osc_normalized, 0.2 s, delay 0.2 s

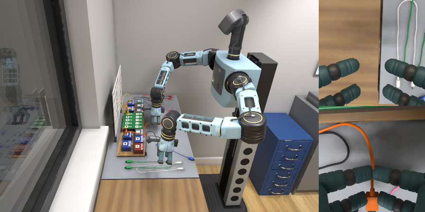R 449 -74 26, 2 7 -100, -3 -100 -7, 0, tips 19 -4 107, 19 6 107, -19 13 107, -19 -12 107. L 437 380 133, 12 0 -99, 0 -100 0, 27, tips 19 21 109, 19 -21 109, -19 -21 109, -19 21 109. Base. Camera 524 1174 854, -7 -87 -48, -100 6 4

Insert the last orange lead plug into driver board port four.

[0.137, -0.002, 0.166, 0.286, -0.211, 0.115, 1.00, 0.000, 0.000, 0.000, 0.000, 0.000, 0.000, 0.000, 0.000, 0.000, 0.000, 0.000, 0.000, -0.001, -0.002, 0.001, 0.000, 0.000, 0.000, 0.52, 0.000, 0.000, 0.000, 0.000, 0.000, 0.000, 0.000, 0.000, 0.000, 0.000, 0.000, 0.000, 0.000, 0.000, 0.000]
